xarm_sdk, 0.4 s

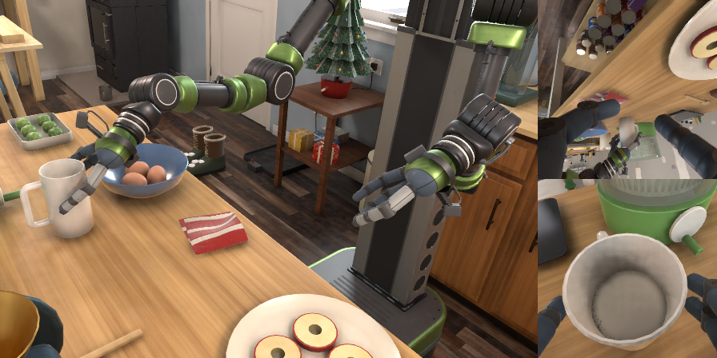R 884 -100 89, 72 -26 -64, -34 -94 0, 105, tips 0 -62 145, 12 60 147, -12 60 146. L 544 303 136, 52 -51 -68, 80 57 18, 49, tips 0 34 145, 12 -15 146, -12 -49 146. Camera 1063 663 532, -57 -66 -50, -78 63 6
right.set_servo_cartesian([883.8, -99.8, 89.2, 179.9, -49.9, -19.9])
right.set_gripper_position(706)
right.move_thumb(0.0, -61.5, 145.5)
right.move_index(11.5, 60.4, 146.7)
right.move_middle(-11.5, 60.3, 146.5)
left.set_servo_cartesian([544.4, 302.9, 136.3, 165.1, 45.2, 115.0])
left.set_gripper_position(330)
left.move_thumb(0.0, 33.9, 145.4)
left.move_index(11.5, -15.2, 146.4)
left.move_middle(-11.5, -49.0, 146.4)

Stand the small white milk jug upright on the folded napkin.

right.set_servo_cartesian([889.0, -102.4, 83.3, 180.0, -49.9, -19.9])
right.set_gripper_position(696)
right.move_thumb(0.0, -59.7, 145.4)
right.move_index(11.5, 58.5, 146.6)
right.move_middle(-11.5, 58.3, 146.4)
left.set_servo_cartesian([544.4, 303.2, 136.2, 165.2, 45.2, 115.0])
left.set_gripper_position(328)
left.move_thumb(0.0, 34.0, 145.3)
left.move_index(11.5, -16.0, 146.8)
left.move_middle(-11.5, -49.3, 146.4)
